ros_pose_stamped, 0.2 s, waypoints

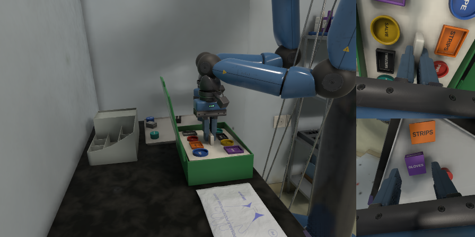R 332 -243 65, 0 0 -100, 82 58 0, 53. L 382 -6 84, 3 7 -100, 100 -2 3, 12. Base. Camera 581 717 432, -13 -93 -35, -99 16 -5
right_pose: {position: {x: 0.3315, y: -0.2432, z: 0.0652}, orientation: {x: 0.459, y: 0.888, z: 0.002, w: 0.002}}
right_gripper: {position: 0.0532}
left_pose: {position: {x: 0.3817, y: -0.0057, z: 0.0842}, orientation: {x: -0.712, y: -0.702, z: -0.036, w: 0.015}}
left_gripper: {position: 0.0118}
base: {forward: 0.0000, left: 0.0000, turn_left: 0.000}

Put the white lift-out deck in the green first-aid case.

right_pose: {position: {x: 0.3317, y: -0.2438, z: 0.0650}, orientation: {x: 0.460, y: 0.888, z: 0.002, w: 0.002}}
left_pose: {position: {x: 0.3819, y: -0.0060, z: 0.0791}, orientation: {x: -0.712, y: -0.702, z: -0.028, w: 0.013}}
left_gripper: {position: 0.0072}
base: {forward: 0.0001, left: 0.0000, turn_left: 0.000}
